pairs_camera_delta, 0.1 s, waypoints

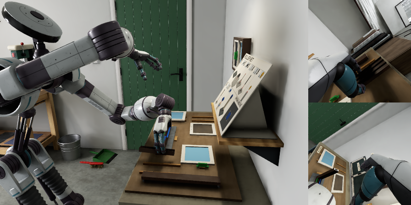R -15 -177 1377, 56 82 13, 54 -49 69, 119, tips 21 -14 152, 30 130 154, 6 130 155. L 37 234 1192, 8 99 10, 18 -12 98, 37, tips 21 -29 153, 30 -87 154, 6 -86 154. Base. Camera 653, -4 -96 -28

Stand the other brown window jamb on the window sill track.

R: position x=+1 y=+7 z=-11 rotation rx=-0.5 ry=+0.8 rz=-0.5 thumb thumb_x=+0 thumb_y=+0 thumb_z=+0 index index_x=+0 index_y=+0 index_z=+0 middle middle_x=+0 middle_y=+0 middle_z=+0 | L: position x=-4 y=-6 z=-2 rotation rx=-3.1 ry=-3.7 rz=+2.1 grip=-15 thumb thumb_x=+2 thumb_y=-24 thumb_z=-6 index index_x=+0 index_y=+15 index_z=-4 middle middle_x=+0 middle_y=+10 middle_z=-3 | base forward=+0 left=+0 turn_left=+0.0
